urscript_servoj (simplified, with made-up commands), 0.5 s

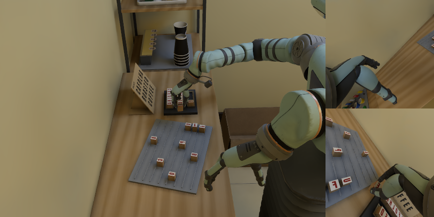R joints 25 63 -18 113 74 -77 46, 498 -313 88, 0 2 -100, 97 23 1, 8, tips 15 24 104, 13 52 105, 5 37 53. L joints 14 111 28 122 130 -94 73, 392 324 392, 0 0 -100, -100 0 0, 81, tips 13 10 103, 18 -89 104, 3 -89 105. Torso joints 239. Base. Camera 491 738 903, 6 -78 -62, -100 -3 -6
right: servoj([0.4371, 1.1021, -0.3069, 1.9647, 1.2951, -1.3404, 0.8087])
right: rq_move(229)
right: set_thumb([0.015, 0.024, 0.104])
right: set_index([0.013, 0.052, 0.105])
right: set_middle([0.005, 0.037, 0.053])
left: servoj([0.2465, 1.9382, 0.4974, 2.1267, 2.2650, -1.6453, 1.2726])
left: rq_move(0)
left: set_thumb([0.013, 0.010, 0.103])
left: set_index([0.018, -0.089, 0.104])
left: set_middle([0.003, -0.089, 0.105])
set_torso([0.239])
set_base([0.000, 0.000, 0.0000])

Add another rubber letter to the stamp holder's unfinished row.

right: servoj([0.0959, 1.2767, -0.0658, 1.9969, 1.2863, -1.1852, 0.8478])
right: rq_move(255)
right: set_thumb([0.016, 0.052, 0.092])
right: set_index([0.018, 0.026, 0.092])
right: set_middle([0.005, 0.037, 0.052])
left: servoj([0.2434, 1.9420, 0.4945, 2.1256, 2.2617, -1.6380, 1.2686])
set_base([0.000, 0.000, 0.0003])
